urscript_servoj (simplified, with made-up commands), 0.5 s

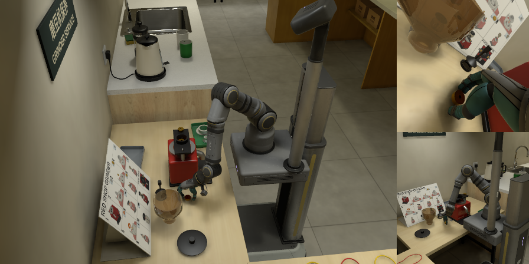R joints -21 41 19 124 -99 43 149, 403 172 14, 0 0 -100, 92 -40 0, 40, tips 13 13 105, 20 66 106, 5 65 105. Torso joints 507. Base. Camera 433 1270 1252, -6 -78 -62, -100 8 -1
servoj([-0.3686, 0.7194, 0.3336, 2.1619, -1.7296, 0.7563, 2.6064])
rq_move(127)
set_thumb([0.013, 0.013, 0.105])
set_index([0.020, 0.066, 0.106])
set_middle([0.005, 0.065, 0.105])
set_torso([0.507])
set_base([0.000, 0.000, 0.0000])

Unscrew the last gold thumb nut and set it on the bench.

servoj([-0.3327, 0.5574, 0.3776, 2.2136, -1.5761, 0.7387, 2.4499])
rq_move(120)
set_thumb([0.013, 0.011, 0.105])
set_index([0.020, 0.067, 0.106])
set_middle([0.005, 0.067, 0.105])
set_base([0.000, 0.000, -0.0002])
